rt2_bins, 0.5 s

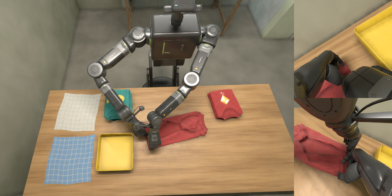R 529 -191 16, -13 41 -91, 94 34 2, 20, tips 15 22 124, 15 71 125, 6 43 74, -10 40 66, -21 39 59. L 622 -175 17, 2 -12 -99, -100 -9 -1, 20, tips 14 -23 124, 15 -71 126, 6 -44 74, -10 -40 66, -21 -39 59. Base. Camera 782 -191 1074, -42 1 -91, 3 100 -1

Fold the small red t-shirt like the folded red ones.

0 128 128 128 128 128 128 255 129 140 125 130 118 126 128 128 124 128 128 125 129 128 125 128 128 128 128 128 128 255 129 117 126 130 140 125 128 128 124 128 128 124 128 128 125 128 128 128
